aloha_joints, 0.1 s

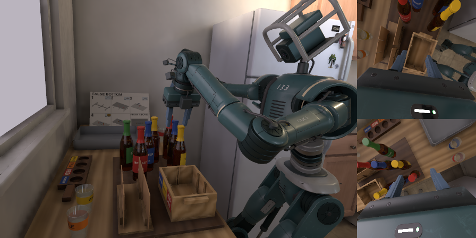R joints 83 49 -51 97 -108 106 40, 535 -283 1147, 39 1 -92, 0 -100 -2, 69. L joints 77 35 -50 96 -94 104 -13, 495 132 1104, 11 -32 -94, -94 -35 1, 50. Torso joints 415. Base. Camera 512 873 1291, -3 -97 -23, -100 1 6
[1.338, 0.610, -0.877, 1.677, -1.632, 1.808, -0.218, 0.45, 1.441, 0.855, -0.899, 1.693, -1.878, 1.843, 0.690, 0.63, 0.415, 0.000, 0.000, 0.000]

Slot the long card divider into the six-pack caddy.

[1.339, 0.609, -0.877, 1.677, -1.633, 1.808, -0.218, 0.45, 1.441, 0.856, -0.899, 1.692, -1.878, 1.843, 0.688, 0.63, 0.415, 0.009, 0.029, -0.031]
